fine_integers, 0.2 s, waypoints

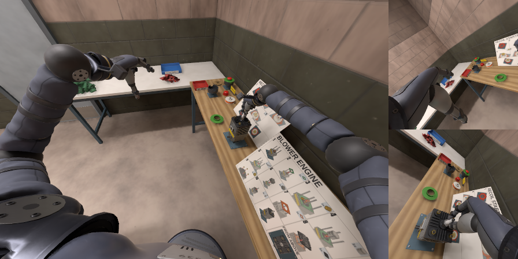R 757 -95 1083, 3 0 -100, 97 25 3, 0, tips 10 40 125, 22 55 126, 6 45 69, -10 42 62, -22 41 55. L 519 330 1325, 47 -5 -88, -88 8 -47, 96, tips 15 13 123, 24 -106 124, 6 -106 126, -10 -40 66, -22 -39 60. Base. Camera 127 22 1554, 66 19 -72, 27 -96 0
75664,-9457,108330,19085,24683,236,0,961,3997,12530,2172,5544,12646,629,4519,6922,-978,4224,6195,-2182,4083,5531,51857,32959,132535,-18702,20444,-5113,9600,1477,1271,12282,2388,-10603,12418,645,-10594,12568,-974,-4016,6610,-2161,-3901,5958,0,0,0

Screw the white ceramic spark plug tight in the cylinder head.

75656,-9489,108259,19095,24681,221,0,1961,4997,12130,1972,4544,12146,629,4510,6833,-979,4224,6211,-2163,4083,5532,51865,32938,132530,-18702,20444,-5109,9600,1480,1279,12309,2383,-10629,12418,637,-10567,12555,-981,-4030,6544,-2061,-3913,5911,-3,0,-2
